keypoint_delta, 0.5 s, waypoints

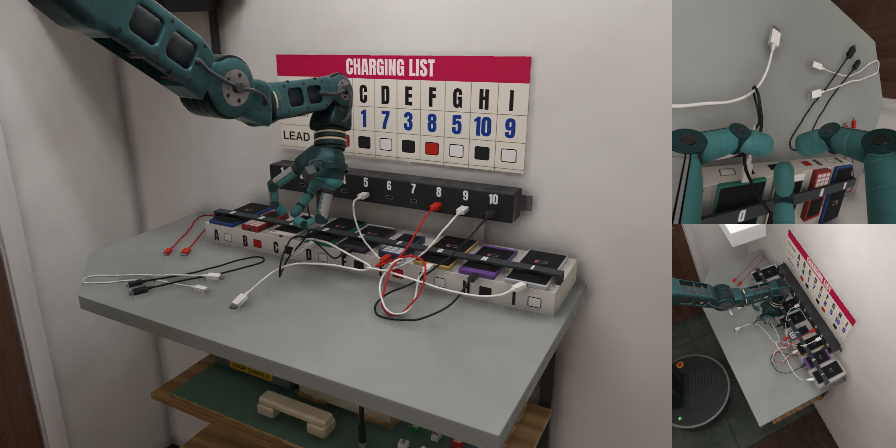R -99 363 1090, -55 84 3, -59 -42 69, 22, tips 0 -19 136, 17 10 137, -17 10 137. Base. Camera 491, -1 33 95, 100 3 0

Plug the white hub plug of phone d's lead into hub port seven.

R473535504552501430520512411i500500500m500500500 B500500500
